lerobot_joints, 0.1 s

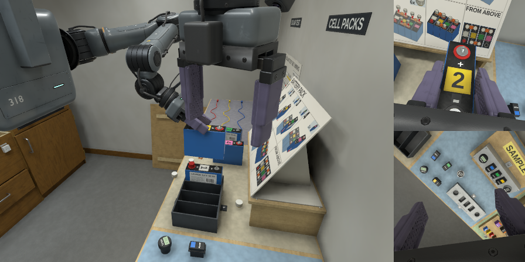R joints 134 12 -139 62 -77 56 -110, 603 -217 452, 2 6 -100, 85 -53 -2, 94. L joints 102 30 -107 128 -83 -52 10, 519 127 276, 81 0 -58, 0 -100 0, 45. Torso joints 774. Base. Camera 621 -468 563, -19 87 -45, 98 20 -2
{"right_j1.pos": 133.7, "right_j2.pos": 12.3, "right_j3.pos": -139.2, "right_j4.pos": 62.3, "right_j5.pos": -76.8, "right_j6.pos": 56.0, "right_j7.pos": -109.6, "right_grip.pos": 100, "left_j1.pos": 102.1, "left_j2.pos": 30.4, "left_j3.pos": -106.8, "left_j4.pos": 127.7, "left_j5.pos": -83.4, "left_j6.pos": -52.1, "left_j7.pos": 10.2, "left_grip.pos": 48, "t1.pos": 774.0, "forward.pos": 0.0, "left.pos": 0.0, "turn_left.pos": 0.0}

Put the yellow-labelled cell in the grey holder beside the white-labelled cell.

{"right_j1.pos": 133.7, "right_j2.pos": 12.4, "right_j3.pos": -139.1, "right_j4.pos": 62.3, "right_j5.pos": -76.7, "right_j6.pos": 55.8, "right_j7.pos": -109.5, "right_grip.pos": 100, "left_j1.pos": 105.2, "left_j2.pos": 19.7, "left_j3.pos": -117.1, "left_j4.pos": 125.1, "left_j5.pos": -80.3, "left_j6.pos": -53.9, "left_j7.pos": 20.1, "left_grip.pos": 35, "t1.pos": 775.4, "forward.pos": 0.0, "left.pos": 0.2, "turn_left.pos": 0.0}
